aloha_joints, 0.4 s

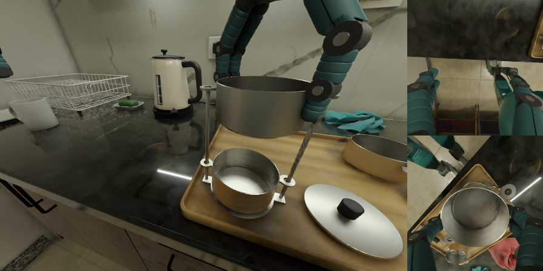R joints 108 36 -80 102 104 -84 38, 376 13 1030, 0 -1 -100, 65 76 -1, 98, tips 0 -59 146, 12 56 147, -12 57 147. L joints 9 116 10 131 -62 81 -46, 275 343 1065, 0 0 -100, 0 -100 0, 126, tips 0 75 145, 12 -74 147, -12 -74 147. Torso joints 487. Base. Head 18 30. Camera 194 27 1069, 82 26 -50, 30 -95 0
[0.165, 2.032, 0.168, 2.288, -1.090, 1.421, -0.810, 1.00, 0.000, 0.075, 0.145, 0.012, -0.074, 0.147, -0.012, -0.074, 0.147, 1.887, 0.633, -1.400, 1.783, 1.823, -1.471, 0.665, 0.78, 0.000, -0.059, 0.146, 0.012, 0.056, 0.147, -0.012, 0.057, 0.147, 0.487, 0.000, 0.000, 0.000, 0.308, 0.528]

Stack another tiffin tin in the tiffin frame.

[0.165, 2.032, 0.167, 2.289, -1.090, 1.421, -0.810, 1.00, 0.000, 0.075, 0.145, 0.012, -0.074, 0.147, -0.012, -0.074, 0.147, 1.870, 0.627, -1.411, 1.788, 1.803, -1.457, 0.670, 0.66, 0.000, -0.028, 0.145, 0.012, 0.030, 0.147, -0.012, 0.031, 0.147, 0.487, 0.000, 0.000, 0.000, 0.308, 0.528]
